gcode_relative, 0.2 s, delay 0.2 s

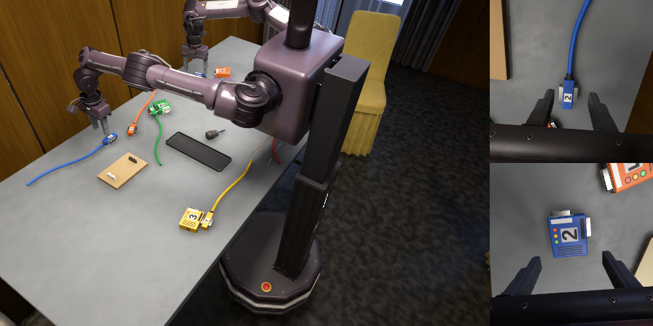R 638 -247 74, 0 1 -100, -96 -29 0, 84. L 653 303 76, 0 1 -100, 100 4 0, 46. Base. Camera -293 868 930, 34 -61 -71, -84 -54 6

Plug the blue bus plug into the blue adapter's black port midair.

T1 G91 G1 X0.3 Y1.9 Z0.1 A-0.2 B0.0 C0.0 S84.2
T2 G91 G1 X0.3 Y1.9 Z-1.0 A-0.2 B0.0 C0.0 S46.1
M100 (base) -0.2 1.2 0.1
